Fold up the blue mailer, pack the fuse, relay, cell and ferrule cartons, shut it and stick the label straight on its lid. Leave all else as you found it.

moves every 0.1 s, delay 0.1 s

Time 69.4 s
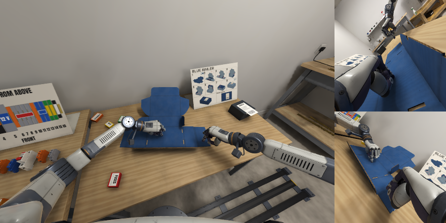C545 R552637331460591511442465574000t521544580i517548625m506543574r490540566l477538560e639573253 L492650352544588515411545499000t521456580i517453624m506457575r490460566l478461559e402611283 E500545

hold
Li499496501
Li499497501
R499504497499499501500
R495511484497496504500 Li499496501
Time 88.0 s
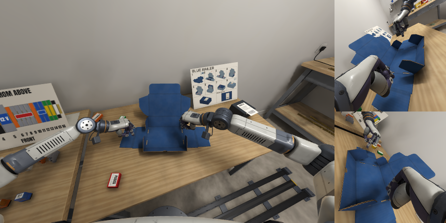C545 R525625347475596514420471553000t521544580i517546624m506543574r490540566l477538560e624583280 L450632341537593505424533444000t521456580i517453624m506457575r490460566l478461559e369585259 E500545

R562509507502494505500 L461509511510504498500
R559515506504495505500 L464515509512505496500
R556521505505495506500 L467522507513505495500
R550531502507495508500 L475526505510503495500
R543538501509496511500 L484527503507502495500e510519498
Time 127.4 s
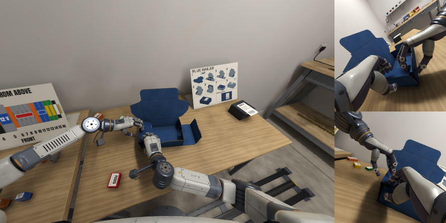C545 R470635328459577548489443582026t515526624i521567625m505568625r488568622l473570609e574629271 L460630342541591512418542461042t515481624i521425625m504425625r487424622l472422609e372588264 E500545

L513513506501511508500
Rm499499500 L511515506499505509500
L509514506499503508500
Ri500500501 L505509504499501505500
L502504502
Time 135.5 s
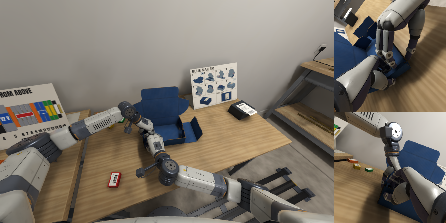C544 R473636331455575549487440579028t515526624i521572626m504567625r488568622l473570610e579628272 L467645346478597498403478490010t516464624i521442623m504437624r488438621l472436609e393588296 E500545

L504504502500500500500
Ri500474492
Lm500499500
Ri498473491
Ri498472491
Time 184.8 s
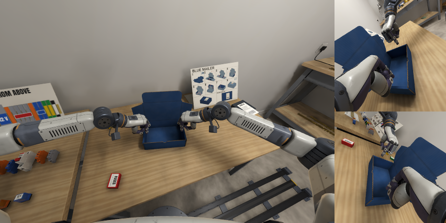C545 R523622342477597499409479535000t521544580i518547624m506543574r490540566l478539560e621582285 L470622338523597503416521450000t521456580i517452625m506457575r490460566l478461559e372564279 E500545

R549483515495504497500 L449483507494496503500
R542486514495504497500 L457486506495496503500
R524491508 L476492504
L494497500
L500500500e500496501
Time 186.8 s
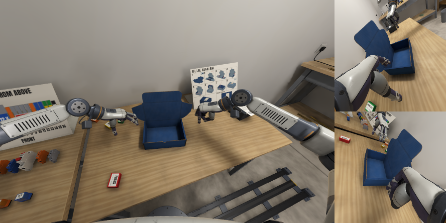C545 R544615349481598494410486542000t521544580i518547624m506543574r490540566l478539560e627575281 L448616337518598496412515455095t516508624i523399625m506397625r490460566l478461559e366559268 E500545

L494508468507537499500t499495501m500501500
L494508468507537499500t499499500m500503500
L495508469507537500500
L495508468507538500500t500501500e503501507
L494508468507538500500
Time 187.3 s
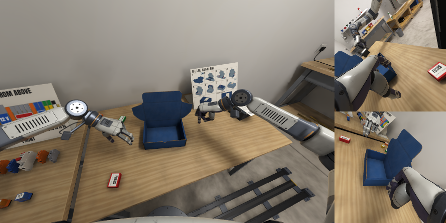C545 R544615349481598494410486542000t521544580i518547624m506543574r490540566l478539560e627575281 L445620321517598497404517521087t515504624i523402626m506402625r490460566l478461559e365563267 E500545

L494508468506537500500
L494509468506537500500
L494509468507537500500
L494509468507537501500
L494509466507537501500
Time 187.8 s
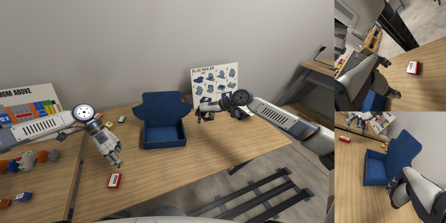C545 R544615349481598494410486542000t521544580i518547624m506543574r490540566l478539560e627575281 L442624304517599499438511578087t515504624i523402626m506402625r490460566l478461559e367564269 E500545

L494511464506537500500e501500503
L494513468506537500500
L495514476506533500500
L498519485504521500500
L499522493501508500500
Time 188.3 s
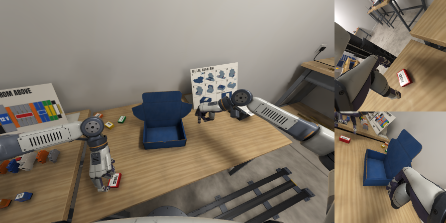C545 R544615349481598494410486542000t521544580i518547624m506543574r490540566l478539560e627575281 L439631289516599500496500600087t515504624i523402625m506402625r490460566l478461559e368565272 E500545

L500515498
L500506500500500500500
hold
hold
L500514500t500495500i500505500m500505500
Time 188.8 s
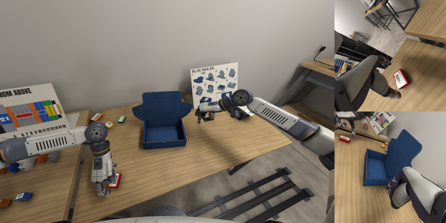C545 R544615349481598494410486542000t521544580i518547624m506543574r490540566l478539560e627575281 L439636288516599500499500600087t515504624i523402625m506402625r490460566l478461559e368568272 E500545

L500529500
L500534500t500495500i500504500m500505500
L500529501t500496500i500504500m500505500
L500517500t500495500i500504500m500505500
L500506499i500504500m500505500
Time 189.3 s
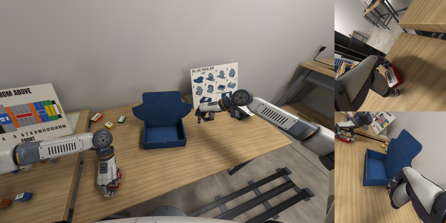C545 R544615349482598494410486542000t521544580i518547624m506543574r490540566l478539560e627575281 L439649288516599500499500600073t515497624i523409626m506409625r490460566l478461559e370573274 E500545

Lt500496500i501504500m500505500
Lt500496500i501504500m500505500
Lt500496500i500505500m500505500
Lt500496500i500505500m500505500
Lt500496500i500505500m500505500
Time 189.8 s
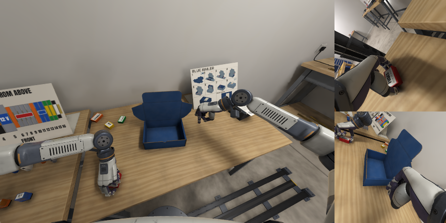C545 R544615349481598494410486542000t521544580i518547624m506543574r490540566l478539560e627576281 L439649287516599500499500600062t515491624i524412625m506417625r490460566l478461559e371573274 E500545

Lt500496500i500505500m500505500
Lt500501500i500505500m501500500
Lt500499500i500501500m500501500
Lt500492499i500503500m500504499r500500499l500499499
Lt501483498i500506500m500508498r500500497l501500497
Lt501479498i499510500m500511498l501499497
Lr500500497
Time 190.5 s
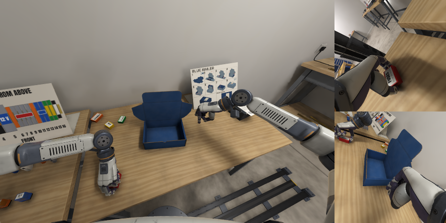C545 R544615349481598494410486542000t521544580i518547624m506543574r490540566l478539560e627575281 L439649288516599500499500600056t515489624i524416625m506419625r490460566l478461559e370573274 E500545

Lt500480497i499510499m500515497r500500497l501499498
L500501501r500500497l500500498
Lr500500497l500500498
Lr500500497l500500498
hold
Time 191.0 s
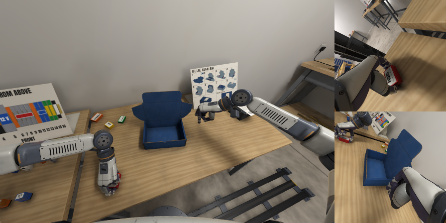C545 R544615349481598494410486542000t521544580i518547624m506543574r490540566l478539560e627575281 L439649288516599500499500600053t516487624i523419625m506419626r490460560l479460554e370573274 E500545

Lr500499497l500499498
L500496500
L500474501e496488498
L501450501i500508500r499499499l500499499e493477497
L505442504500498500500
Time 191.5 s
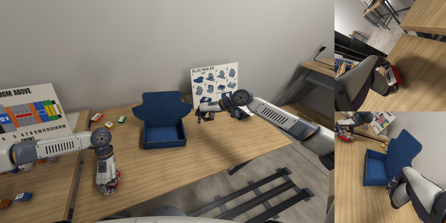C545 R544615349482598494410486542000t521544580i518547624m506543574r490540566l478539560e627575280 L439642288516599500499500600053t516487624i523419625m506420626r490459557l478459552e370571273 E500545

L512450508500495500500
L525467519499483500500r500498499
L538482529499472500500
L548493537500465500500
L552498539500463500500
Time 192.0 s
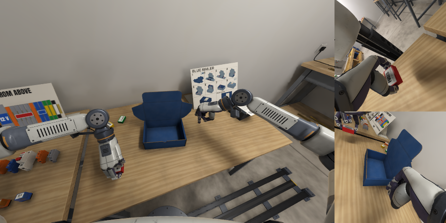C545 R544615349482598494410486542000t521544580i518547624m506543574r490540566l478539560e627575281 L451623297515599505471500596053t515487624i524419626m507420626r490457556l478458551e371565278 E500545

L553500540500463500500e519506527
L553500540500463499500e521504527
L553500541501464499500e523504527
L553501541501464499500e527504528
L553501541501463500500e530502529
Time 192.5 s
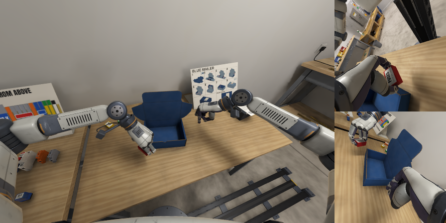C545 R544615349482598494410486542000t521544580i518547624m506543574r490540566l478539560e627575281 L478623318509599512419500558053t515487624i524419626m507420626r490457556l478458551e382568292 E500545

L553501540501463500500e532500529
L550501538501463499500e535498528
L545505534501465499500
L535513527501475499500
L525522519501485499500
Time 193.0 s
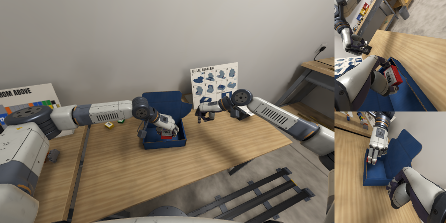C545 R544615349482598494410486542000t521544580i518547624m506543574r490540566l478539560e627575281 L502625337500599515400500500053t515487624i524419626m507420626r490457556l478458551e399568307 E500545

L513533510
L505541505502498500500
L501540501
L500533500
L500525500500500500500
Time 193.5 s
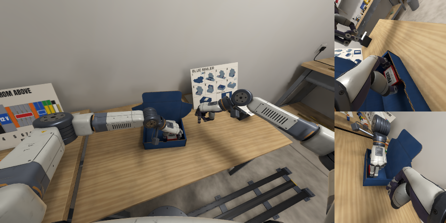C545 R544615349482598494410486542000t521544580i518547624m506543574r490540566l478539560e627575281 L507642341499599516400500491053t515487624i524419626m507420626r490457556l478458551e407578309 E500545

L500518500e503506499
L500509500
hold
hold
Lt500484498i500506499m499511498
L500501500t500495500i500502500m500504500
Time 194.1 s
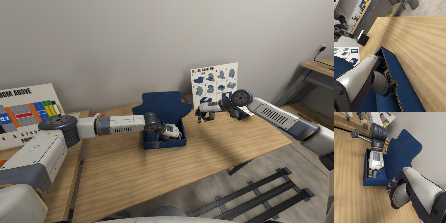C545 R544615349481598494410486542000t521544580i518547624m506543574r490540566l478539560e627576281 L507648342499599516400500491053t515487624i524419626m507420626r490457556l478458551e408581309 E500545

Lt500501500i500499500m500499500
Lt500503500i500497500m500497500
Lt500504500i500494500m500495500
Lt500506500i500492500m500492500r500502504l501502502
Li500491500m500495500r500501503l501503503
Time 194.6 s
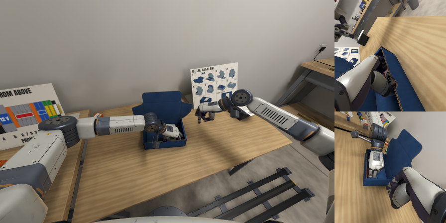C545 R544615349481598494410486542000t521544580i518547624m506543574r490540566l478539560e627576281 L507649341499599516400500491059t515491625i524417625m506417626r490457556l478458551e408581309 E500545

Lt500502500i500493500r500502507l500502505
Lr500500504
Lr500500502l500500502
L500496500r500500502l501500502
L500474500i500500499
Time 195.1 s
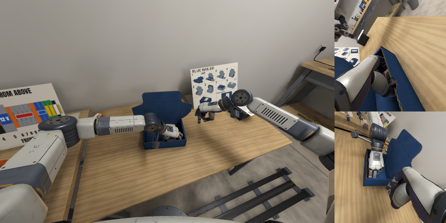C545 R544615349481598494410486542000t521544580i518547624m506543574r490540566l478539560e627576281 L507649341499599516400500491070t515495625i523409626m506412626r490459562l478461556e408581309 E500545

L499450500i500503500r500500502
L493443500500499500500r500500502l500500502
L483452501500497500500i500503500e480472497
L466468502500492500500r500501501
L451484503500488500500r500501501
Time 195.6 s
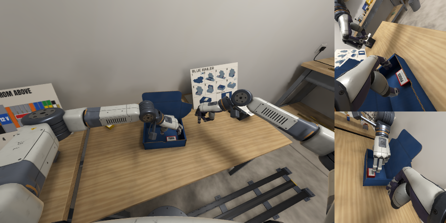C545 R544615349481598494410486542000t521544580i518547624m506543574r490540566l478539560e627576281 L504628342498599516401500489069t515495625i523411625m506412626r490459565l478461559e403571309 E500545

L440494503499485500500
L436498503499484500500
L435500503500484500500e458492459
L436501504500485500500e462489458
L436501505500485500500
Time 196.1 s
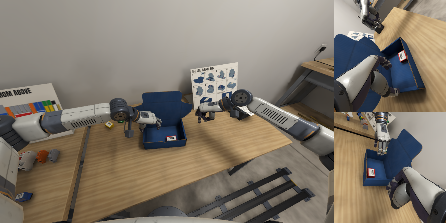C545 R544615349481598494410486542000t521544580i518547624m506543574r490540566l478539560e627576281 L478623343495599515406500467068t515495625i523412625m506412626r490460566l478461559e381566292 E500545

L437501506500485501500
L437502511500484501500
L439503518499484500500
L442505526500485500500
L443505531500485500500
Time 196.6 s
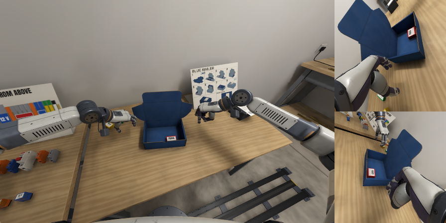C545 R544615349481598494410486542000t521544580i518547624m506543574r490540566l478539560e627575281 L441624348491599512420500440068t515495625i523412625m506412626r490460566l478461559e368562272 E500545

L444506532500485501500
L444507532500484501500e499496499
L447509531500484500500
L450511529500485500500
L467520520500491501500
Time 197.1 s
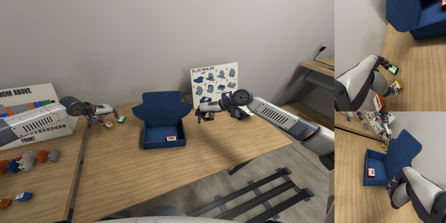C545 R544615349481598494410486542000t521544580i518547624m506543574r490540566l478539560e627575281 L412627364488599509440500420068t515495625i523412625m506412626r490460566l478461559e366561270 E500545

L483525510
L495518503
L499507500501500500500
hold
hold
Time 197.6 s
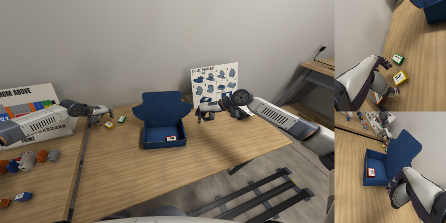C545 R544615349482598494410486542000t521544580i518547624m506543574r490540566l478539560e627575281 L402636369487599508447500415068t515495625i523412625m506412626r490460566l478461559e368564272 E500545

L500500500
L500508500t500496500i500506500m500505499
L501522499
L501532499t500496500i500505500m500505500
L501533500t500496500i500505500m500505500
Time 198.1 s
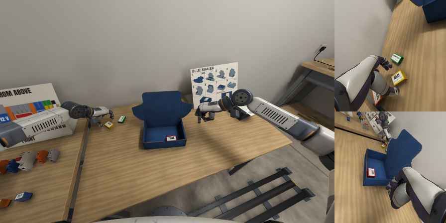C545 R544615349481598494410486542000t521544580i518547624m506543574r490540566l478539560e627575281 L403639369487599509447500415061t515492625i523417625m506415625r490460566l478461559e368565273 E500545

L501524500t500496500i500505500m500505500
L500511500t500496500i500505500m500505500
Lt500496500i500505500m500505500
Lt500496500m500505500
Lt500496500i500505500m500505500
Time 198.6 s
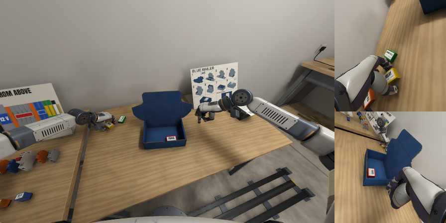C545 R544615349481598494410486542000t521544580i518547624m506543574r490540566l478539560e627575281 L403649369487599509447501415050t515487625i523422625m506422625r490460566l478461559e370569274 E500545

Lt500496500i500504500m500505500
Lt500495500i500505500m500505500
Lt500495500i500505500m500505500
Lt500495500i500505500m500505500
Lt500499500i500505500m500501500
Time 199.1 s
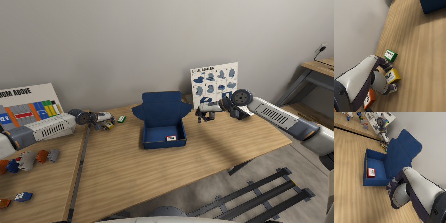C545 R544615349481598494410486542000t521544580i518547624m506543574r490540566l478539560e627575281 L403649369487599509447501415037t515481625i523428625m506430625r490460566l478461559e370569274 E500545

Li500505500
Lt500497499i500501499m500502499
Lt500489498i500503499m500505498r500500499l501500499
Lt501481496i499507498m500508497r500500497l501500497
Lt501478495i499510498m500511497
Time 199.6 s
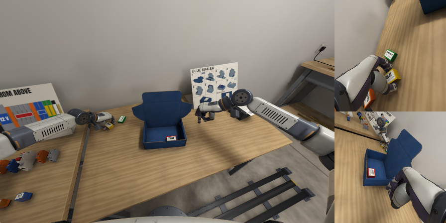C545 R544615349481598494410486542000t521544580i518547624m506543574r490540566l478539560e627575281 L403649369487599509447501415033t515479624i524431625m506431625r490460566l479461559e370569274 E500545

L500497500r500500497l501500497
L500474500t501480495i499511498r500500497l501500497
L501449500m499511496r500500497
L507440496500501500500r500500497l500500498e491477488
L515447491500503500500
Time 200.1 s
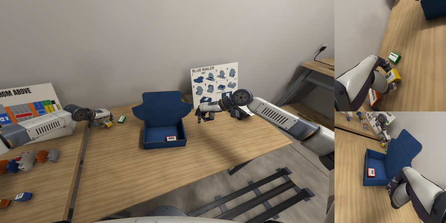C545 R544615349482598494410486542000t521544580i518547624m506543574r490540566l478539560e627575280 L403639369487599509447501415031t515477624i524432626m507432626r490460561l479461555e368566272 E500545

L530466483500510500500i499509497r500499497l500499498
L543483476499516500500
L552495470499519500500
L557498467500520500500t502480495r499499499l500499499
L559500467500520500500
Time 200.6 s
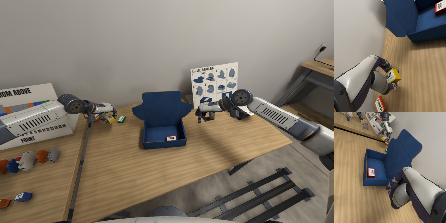C545 R544614349481598494410486542000t521544580i518547624m506543574r490540566l478539560e627575281 L420623359489599511431500427031t515478624i524432625m506432625r490459558l479460552e366560269 E500545

L560500468500520500500e506502513
L561500473499520500500r500499499l500499499e510503521
L562500478499520499500e515503529
L564501484500519499500
L565501489500519500500
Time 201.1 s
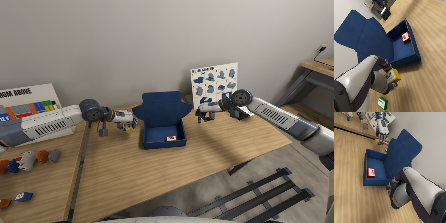C545 R544615349482598494410486542000t521544580i518547624m506543574r490540566l478539560e627576281 L451623344493599514410500456031t516478624i524432625m506432625r490458556l478458551e370562277 E500545

L562502492500519500500
L557504493500519500500
L544511493500514499500
L532521495500509499500e522512519
L517533497e515514510
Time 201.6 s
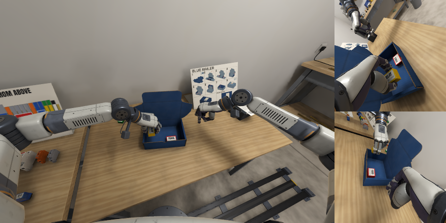C545 R544615349482598494410486542000t521544580i518547624m506543574r490540566l478539560e627575281 L481625340498599516401500487031t516478624i524432625m506432625r490458556l478458551e385567296 E500545

L507539500500501500500
L502539500
L500534500
L500525500
L499518500
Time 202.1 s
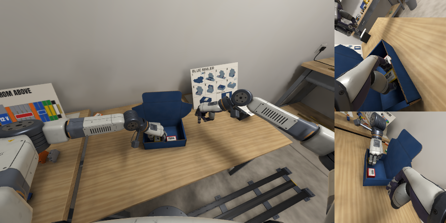C545 R544615349482598494410486542000t521544580i518547624m506543574r490540566l478539560e627575281 L487644339498599515400500491031t516478624i524432625m506432625r490458556l478458551e391576299 E500545

L500510499
hold
hold
Lt501484496i499507498m500508497r500499500
Lt500495499i500502499m500503499
Lt500501500i500499500m500499500r500501500
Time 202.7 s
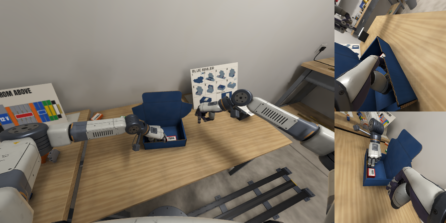C545 R544615349481598494410486542000t521544580i518547624m506543574r490540566l478539560e627575281 L486648339499599516400500491031t516478624i524432625m506432625r490458556l478458551e391579298 E500545

Lt500503500i500497500m500497500r500501500
Lt500504500i500495500m500495500
Lt500516500i500481501m500482500r500500503l500501504
Lt500513500i500478500r500501504l500501503
Li500478500r500501507l501502505
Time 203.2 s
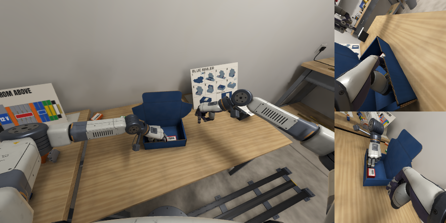C545 R544615349481598494410486542000t521544580i518547624m506543574r490540566l478539560e627575281 L486649339499599516400500491045t515485625i523426625m507424626r490458557l478459552e391579298 E500545

Lt500502500i500487499l500500503
Li500497500r500500504l500500503
Li500506500l500500502
Li500508501r500500502
L500496501i500507501l500500501
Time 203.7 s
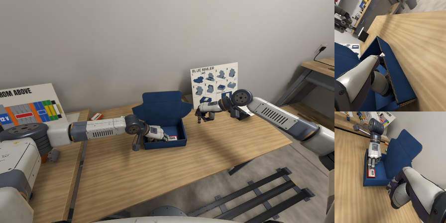C545 R544615349481598494410486542000t521544580i518547624m506543574r490540566l478539560e627575281 L486649339499599516400500491069t515494625i523407625m507413625r490459564l478460557e391579298 E500545

L500474501l500500501
L499451500i500502500
L493444499e488470499
L484452499500501500500l501501501
L468467499501502500500
